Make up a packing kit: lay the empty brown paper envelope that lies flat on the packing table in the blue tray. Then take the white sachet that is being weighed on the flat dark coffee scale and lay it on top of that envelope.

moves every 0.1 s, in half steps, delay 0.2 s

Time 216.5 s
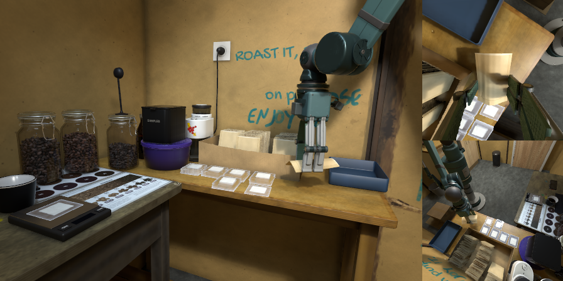C510 R578549445500600500504500400078e613361347

R593492519499524499500
R590494533499524499500
R584496547500526497500
R578498561500526497500
R571500568500526497500
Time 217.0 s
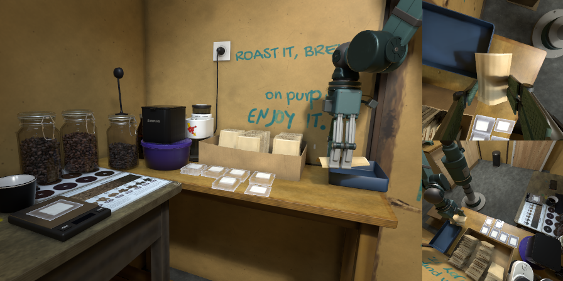C510 R603547452499600500480500402078e626360350

R564508569500524497500
R555518563502522496500
R541538549503514497500
R525556532503506497500
R510564516
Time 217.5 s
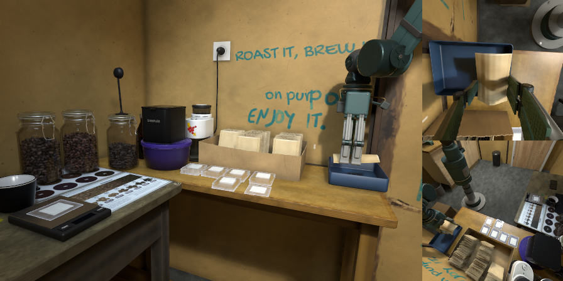C510 R620551468499600499461498408078e634369360

R501560504
R500544500
R499528501500500500527
R499514499500500500500
R500508500
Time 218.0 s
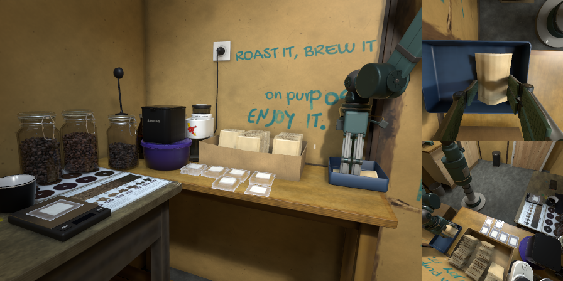C510 R622565470500600499460500408078e634378367

hold
hold
hold
hold
hold
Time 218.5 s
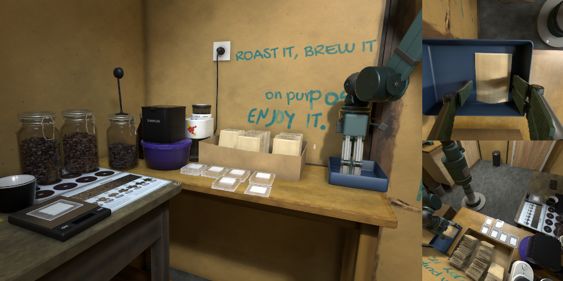C510 R622566470500600500460500408105e634378368

hold
R500482500
R499460499
R496432496
R490412496
R478404491
R462408484501500501497
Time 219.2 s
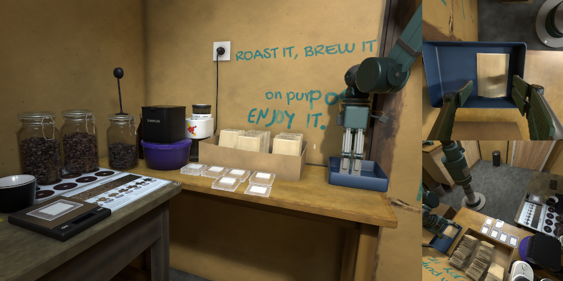C510 R621555470500600499460499408105e634369360

R445416475
R431428469
R416448464500498500500
R407466459500498500496
R402482458
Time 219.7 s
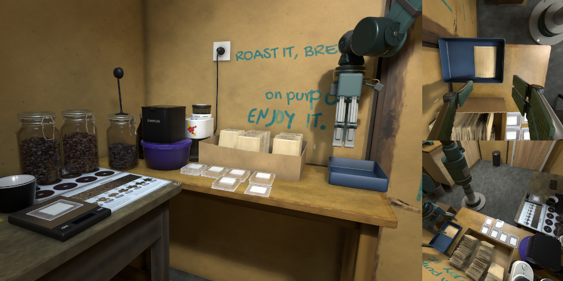C510 R607531464500600500460500408103e628356346

R402492458
R402500458
R402500456
R402500456
R400500457498500504497
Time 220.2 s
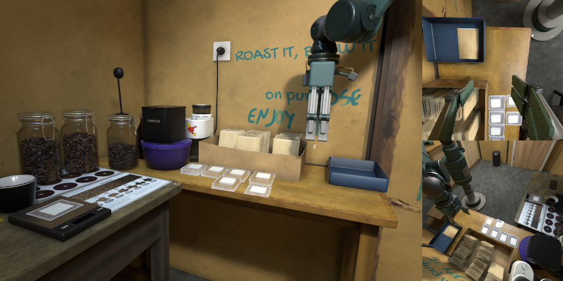C510 R579528453501600501460501408101e616353339

R400502457
R400502457497498503496
R400500457
R402500458
R402500456
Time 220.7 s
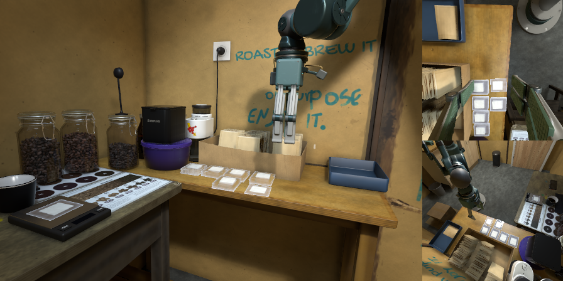C510 R551528441501600500461501408097e604353334

R403502457
R400502457
R400502457500500503497
R400500457500498503500
R402500458
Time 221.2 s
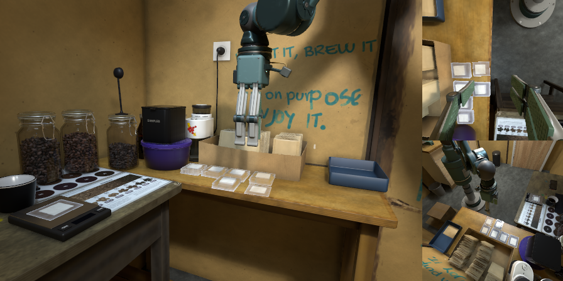C510 R521528428501600500461501408097e591356329

R402502458
R402502458
R402500458
R400500457
R402500456
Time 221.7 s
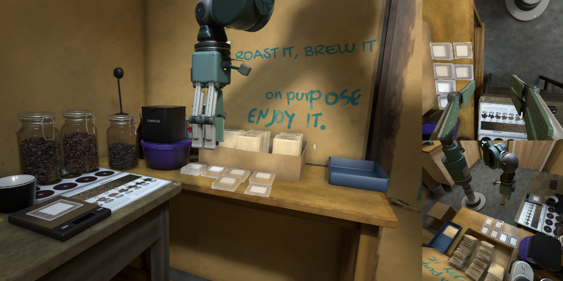C510 R496528418501600500462501408094e578360324

R402502458500498503497
R402502458
R400502457
R402502458498500504500
R402502458
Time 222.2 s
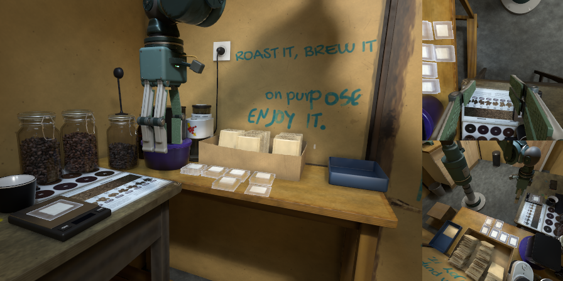C510 R468528406502600500462501407091e565366320

R402504458
R399506458500498503497
R402512458
R403520457501500504496
R410530461
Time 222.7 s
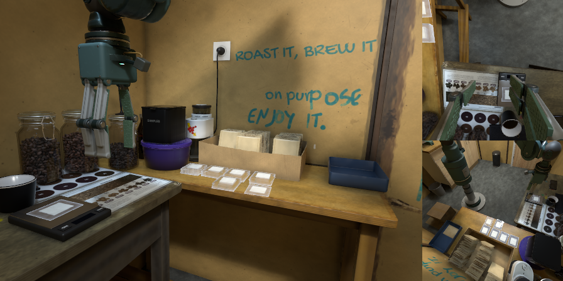C510 R440528394502600500463501407091e551377316

R417536466498500504500
R438536476
R464528485
R485514493
hold
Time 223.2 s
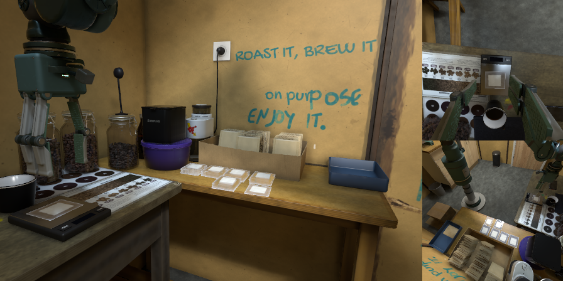C510 R419537385502600500463500407087e539389314

hold
hold
hold
hold
hold
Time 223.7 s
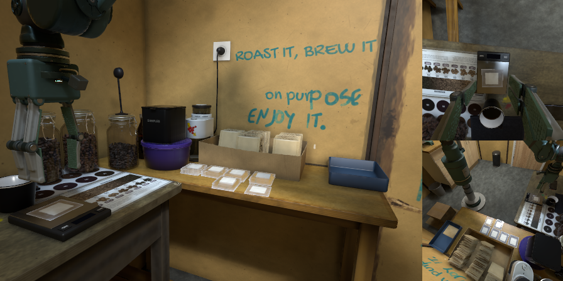C510 R418538385500600500463500407087e539389314

R501500504
hold
hold
hold
R499514501500500500490
R496532501500500500466
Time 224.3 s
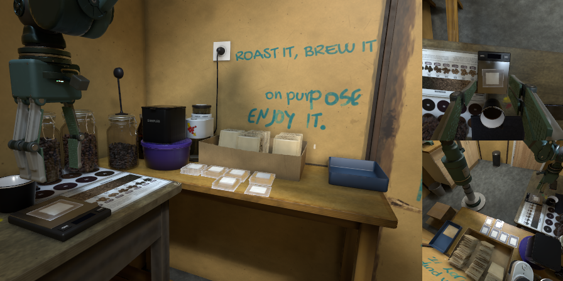C510 R418538385500600499463500407087e539389314

R494554503
R494568503
R496566504
R499554501
R500536500
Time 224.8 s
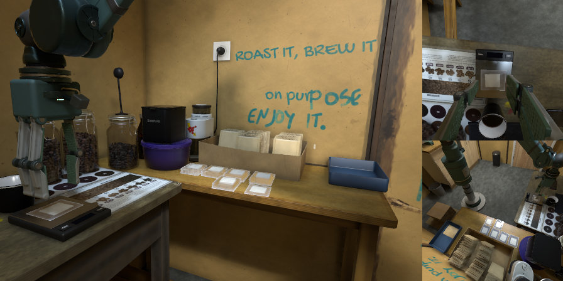C510 R417551386500600500463500407057e535398317

R500524500500500500474
R500512500
R499510499500500500490
R500510500500500500490
R500510500500500500490
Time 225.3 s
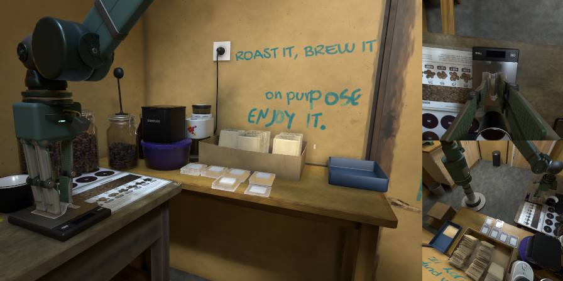C510 R417558386500600500463500407027e534401318

R500510500500500500490
R500510500500500500490
R500508500500500500490
R500504500500500500491
R500496500500500500492
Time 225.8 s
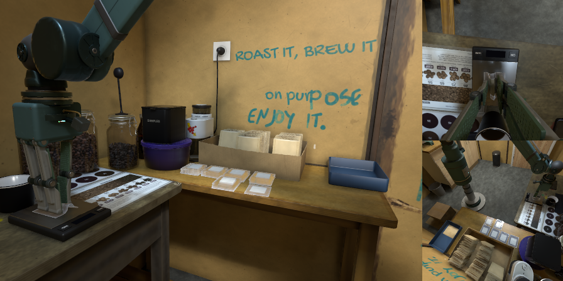C510 R417558386500600500463500407017e534401318

R500484500500500500490
R500466500500500500495
R500452500
R500444500500500500495
R500442500
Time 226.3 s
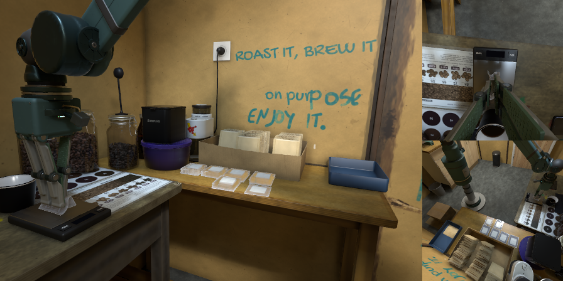C510 R417553386500600500463500407009e535397316

R500454500
R500470500
R500488500
R500496500
hold
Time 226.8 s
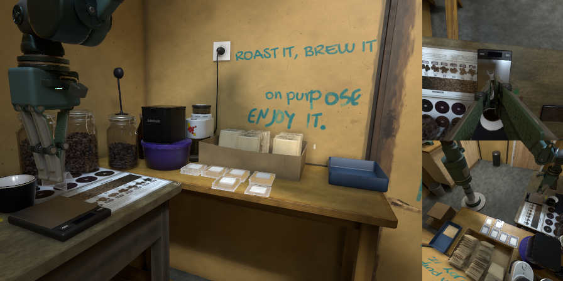C510 R417540386500600500463500407007e538392315

hold
hold
hold
R499500499
hold
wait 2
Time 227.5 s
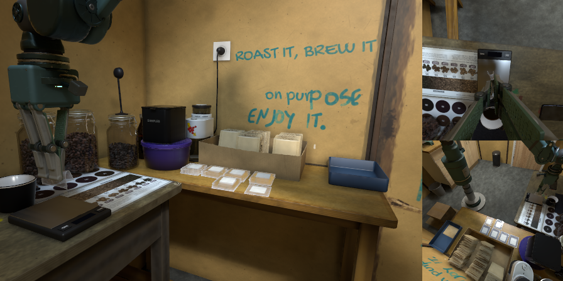C510 R417540386500600500463500407007e538392315

R511486503
R524468508
R544450516
R560442525
R577442531
